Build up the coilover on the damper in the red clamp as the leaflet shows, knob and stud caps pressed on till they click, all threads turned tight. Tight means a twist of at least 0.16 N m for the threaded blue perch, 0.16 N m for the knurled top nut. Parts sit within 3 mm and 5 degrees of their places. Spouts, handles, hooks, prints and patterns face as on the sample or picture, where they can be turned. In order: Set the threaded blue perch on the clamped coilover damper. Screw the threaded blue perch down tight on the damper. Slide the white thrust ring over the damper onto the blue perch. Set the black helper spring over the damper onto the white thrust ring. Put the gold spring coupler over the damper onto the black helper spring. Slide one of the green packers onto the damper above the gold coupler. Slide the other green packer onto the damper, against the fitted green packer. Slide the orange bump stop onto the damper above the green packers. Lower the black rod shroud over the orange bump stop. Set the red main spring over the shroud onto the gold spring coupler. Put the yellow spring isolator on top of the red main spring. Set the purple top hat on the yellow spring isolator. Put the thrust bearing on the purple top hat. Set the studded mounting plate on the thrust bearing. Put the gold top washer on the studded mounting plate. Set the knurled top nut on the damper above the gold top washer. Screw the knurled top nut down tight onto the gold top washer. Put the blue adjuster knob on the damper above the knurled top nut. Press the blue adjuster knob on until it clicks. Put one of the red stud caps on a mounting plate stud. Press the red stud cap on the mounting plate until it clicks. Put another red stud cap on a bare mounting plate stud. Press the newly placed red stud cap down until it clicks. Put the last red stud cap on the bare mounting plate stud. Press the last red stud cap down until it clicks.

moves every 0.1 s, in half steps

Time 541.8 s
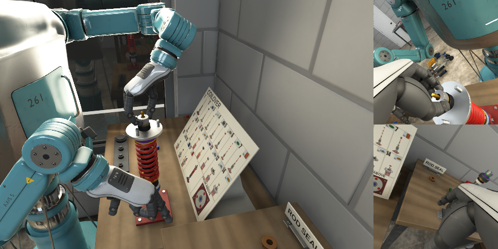C531 R476601332502599514599500484072t515488623i516605624m506544574e399601315 L472574383500600500580500560018t520470624i523435626m505438624e471526464

L498500500500592500500t499470488
L498498502500584500500
L498498500500562500500t493471488
L498498500502534500500t490472489
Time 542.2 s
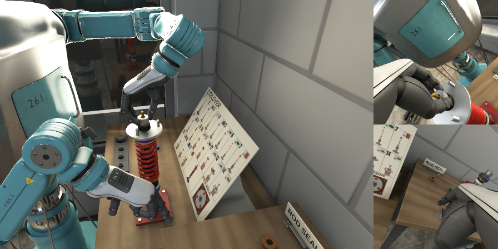C531 R476601332502599514599500484072t515488623i516605624m506544574e399602315 L472574383499600500599501512016t526468624i523436626m504439624e471528448

Lt488473489
L498498502500504498500
Lt486473488
L500498500500502500500
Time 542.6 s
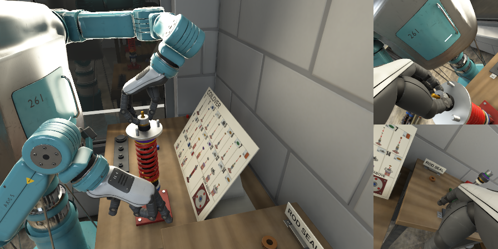C531 R476601332502599514599500484072t515488623i516605624m506544574e399602315 L472574383500600500600500510016t525468624i523436626m504439624e471528447

L500498500500514500500t485472488
L500498500500534500500e494492466
L498498500500548500500t484472488
L498498502500554500500
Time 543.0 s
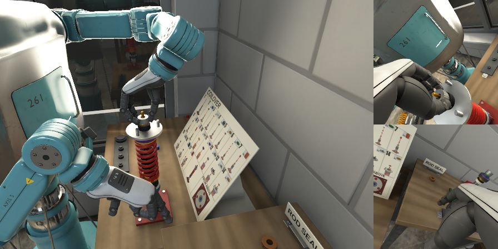C531 R476601332502599514599500484072t515488623i516605624m506544574e399601315 L472574383500600500599500486017t522469624i523435626m504439624e470527442

L498498504500542500500
L498498500500522500500t486471487
hold
Lt486471487i499515495m502514494
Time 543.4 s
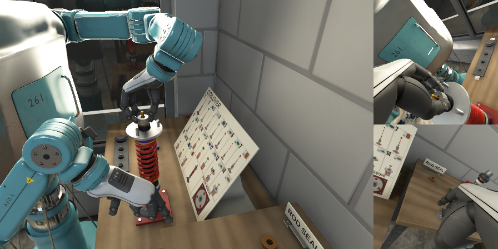C531 R476601333502599514599500484072t515488623i516605624m506544574e399601315 L472573384500600500596500473017t521469624i523438625m504437625e469527438

hold
Lt490479492i499510497m501510496
Lt496494498i498502499m499504498
Lt501501500i499497500m498502499
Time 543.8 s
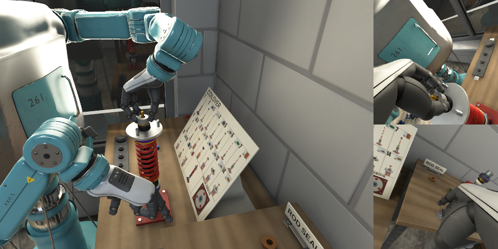C531 R476601333502599513599500485072t515488623i516605624m506544574e399601315 L472573384500600500596500473017t519469624i524440625m506435626e469527438

Lt502502500i499496500m498501499
Lt500502500i499497500m499500499
L500500496t499502500i499497500m499498500
Lt497506499i500494500m500494500
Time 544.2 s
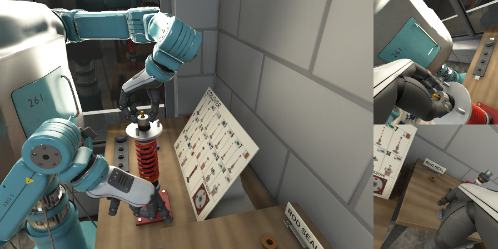C531 R476601332502599514599500484072t515488623i516605624m506544574e399601315 L472573383500600500596500472025t521473625i523434625m504434625e469527437

Lt495507499i500492500m501494500
Lt495505500i501495500m502496500
hold
Lt498500500
Lt499499500
hold
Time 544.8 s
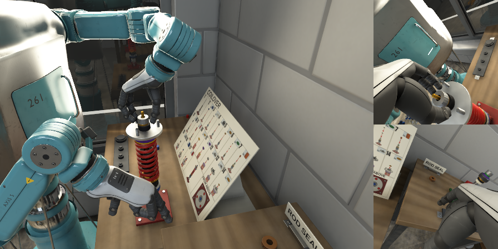C531 R476601332502599514599500484072t515488623i516605624m506544574e399601315 L472573383500600500596500472036t516479624i524428625m506429625e469527437

hold
L500476500
L500452500e496462498
L500444500e494450497
